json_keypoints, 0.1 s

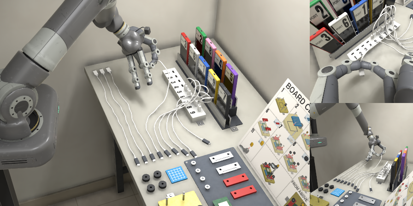R 501 475 109, 67 -10 -74, -39 -89 -23, 0, tips 0 -12 158, 30 121 160, 0 7 161, -30 126 156. Base. Camera 361 -1024 1251, 7 74 -67, 100 -9 1
{"arm": {"points": [420.7, 488.0, 197.3, 504.6, 484.4, 110.9, 496.8, 466.5, 106.4], "thumb": [0.0, -11.9, 157.6], "index": [30.3, 120.9, 160.3], "middle": [0.0, 6.8, 160.7], "ring": [-30.3, 126.2, 155.5]}, "base": [0.0, 0.0, 0.000]}

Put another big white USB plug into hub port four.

{"arm": {"points": [435.0, 473.3, 189.0, 528.9, 472.3, 113.6, 523.0, 453.7, 109.2], "thumb": [0.0, 7.4, 143.6], "index": [30.3, 125.9, 154.9], "middle": [0.0, -24.4, 134.8], "ring": [-30.3, 126.5, 155.2]}, "base": [0.1, 0.0, 0.000]}
